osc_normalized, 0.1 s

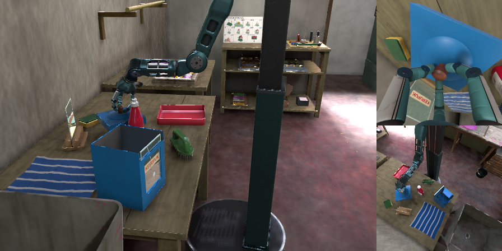R 572 53 895, 32 10 -94, -59 80 -12, 28, tips 0 -20 152, 20 12 152, -20 12 152. Base. Camera -139 1359 1431, 25 -88 -40, -96 -27 -1

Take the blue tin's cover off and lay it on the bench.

[-0.008, -0.006, -0.082, 0.006, 0.005, -0.021, 0.83, 0.000, 0.000, 0.000, 0.000, 0.000, 0.000, 0.000, 0.000, 0.000, 0.000, 0.000, 0.000]
